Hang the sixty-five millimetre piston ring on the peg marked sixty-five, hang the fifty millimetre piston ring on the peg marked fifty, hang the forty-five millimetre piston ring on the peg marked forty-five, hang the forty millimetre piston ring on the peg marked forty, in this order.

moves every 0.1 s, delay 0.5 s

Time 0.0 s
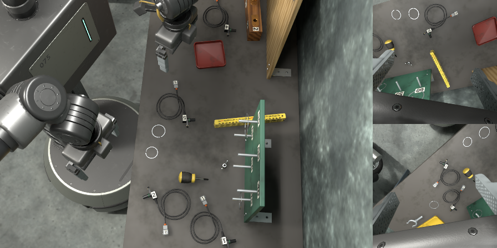C569 R448725317500600500553500585110e403646272 L492725385500600500552500585110e516649443

hold
B495500505
B482500516
B467499531
L495498505 B454498543
L494497507 B448498549
R497498504 B450498546
B459498538
B474499524
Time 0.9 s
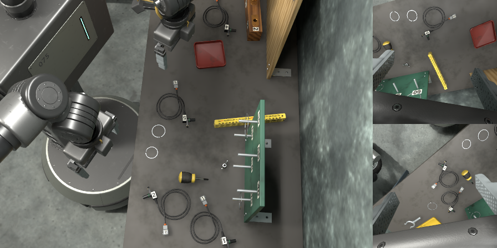C569 R447726322500600501549500587110e403647276 L488726391499600501549500587110e508649452

L506502494
R504502495
hold
R500500500
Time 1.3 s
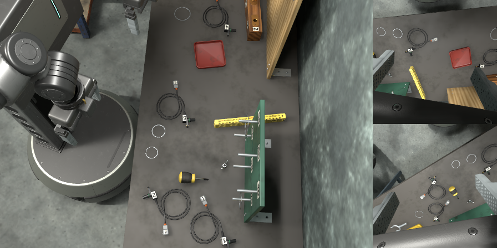C569 R437724340501600499538500593110e402646285 L469725414500600499537500593110e487649472

L497499502
hold
hold
hold
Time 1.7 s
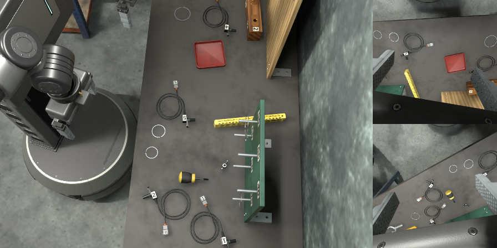C569 R436725341500600500535500594110e401647289 L466726416500600500535500594110e478649479

hold
hold
hold
R499499501500514500475
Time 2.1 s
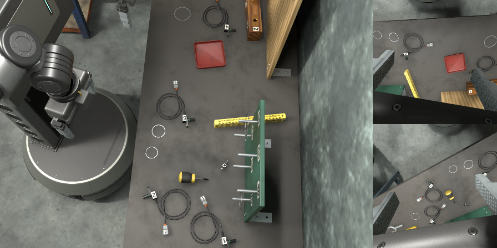C569 R435725342500600500535500594110e401646289 L465725417500600500535500594110e478649479

R500500500500529500500
R501501499500544500500
R500501500500552500500e499499500
R500500500500557500500
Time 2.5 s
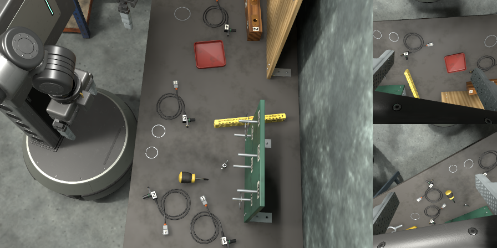C569 R436725342500600500535500594110e401647289 L466726417500600500535500594110e478649479

R499499501500558500500
R499499500500559500500e499500500
R500500500500559500500
R501500500500559500500e498498500
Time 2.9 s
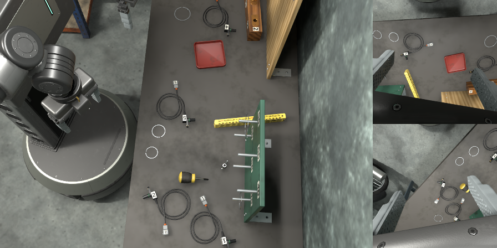C569 R436725342500600500579500562085e401647289 L466726417500600500535500594110e478649479

R500500500501558500500
R500500500500559500500
R499500500500559500500e499500500
R500500500500558500500
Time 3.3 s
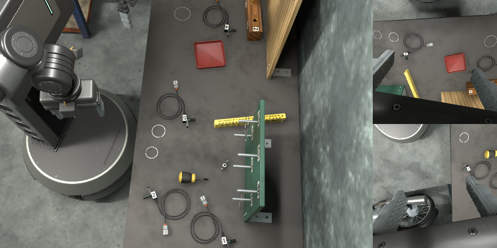C569 R436725342500600500600500495085e401647289 L466726417500600500535500594110e478649479

R500500500500558500500
R500500500500559500500e500499500
R500500500500559500500
R500500500500559500500
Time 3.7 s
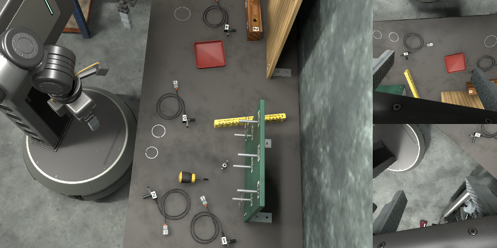C569 R436725342500600500557500418085e401647289 L466726417500600500535500594110e478649479

R500500500500559500500e499499501
R500500500500559500500
R499499500500558500500
R499499500500559500500e499499501
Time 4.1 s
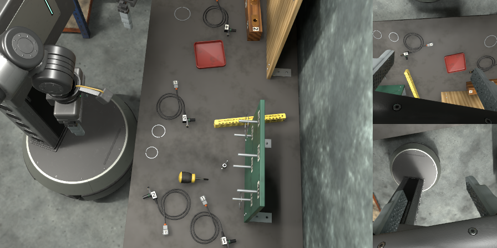C569 R436725342500600500490500401085e401647289 L466725417500600500535500594110e478649479

R500500500500559500500
R500500500500558500500
R500500500500559500500e500500500
R500500500500559500500
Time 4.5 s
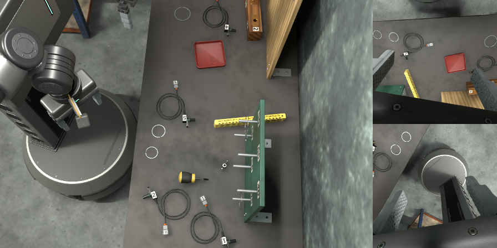C569 R436725342500600500414500448085e401646289 L466726417500600500535500594110e478649479

R500500501501557500500
R500500501501549500500e499499500
R500500500500539500500
R499500499500522500500
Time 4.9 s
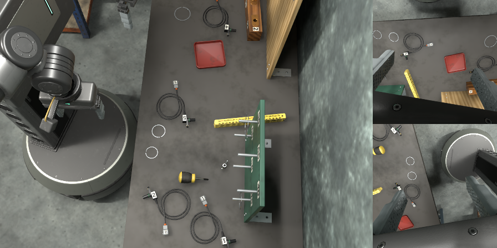C569 R436725342501600500404501528085e401646289 L466726417500600500535500594110e478649479

R499500500500509500500
hold
hold
R505501500
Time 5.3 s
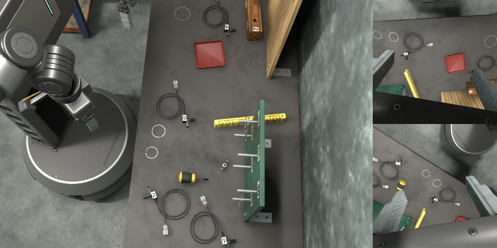C569 R436725342501600500439500579085e401646289 L466725417500600500535500594110e478649479

R511503500501501498500
R520506501502503495500
R528509502503505491500
R536514504504506487500
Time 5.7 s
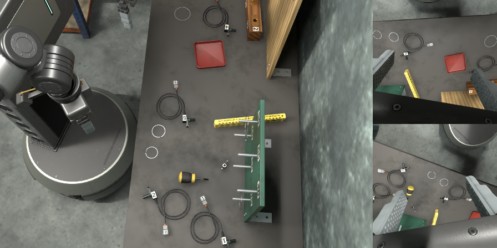C569 R436725342501600500450500587085e401646289 L466725417500600500535500594110e478649479

R542518505505508484500
R548521506505509482500e519516498
R552522507505509482500
R554524508505509482500
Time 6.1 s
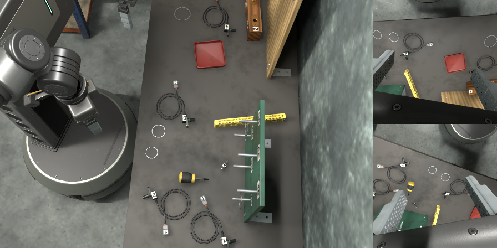C569 R441727342505600501453501588085e403647289 L466725417500600500535500594110e478649479

R553525508505509483500
R553526508505509483500
R553526508505509484500e531528509
R552526508505509484500e530529511
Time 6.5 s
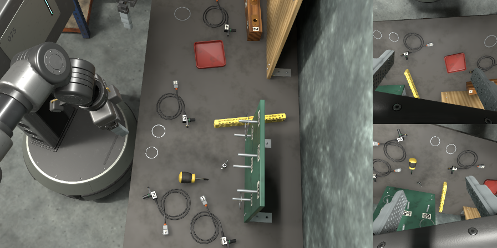C569 R459734344526596506463505593085e409653287 L466725417500600500535500594110e478649479

R553526508505510483500
R551526508505510482500
R550525507504510482500
R546524506504510482500
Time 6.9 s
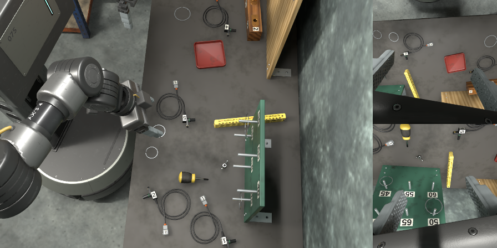C569 R483746347550586507478505597085e424666290 L466725417500600500535500594110e478649479

R541521505504510483500e522535515
R534519505504509485500e518531514
R527516504503507487500
R519512503502505491500
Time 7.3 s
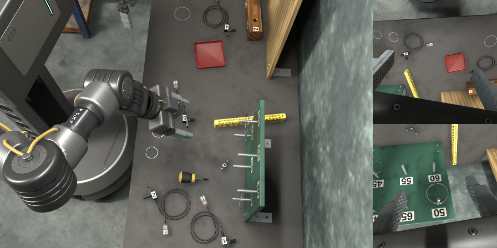C569 R503756350569573503492502600085e436680295 L466725417500600500535500594110e478649479

R512509502e505519502
R506504501501501498500e502512499
Re501507498
hold
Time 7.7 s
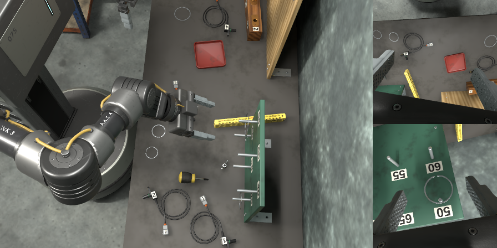C569 R517763352581559498504498600085e443690299 L466726417500600500535500594110e478649479

hold
R505500500
R512500499
R522501497
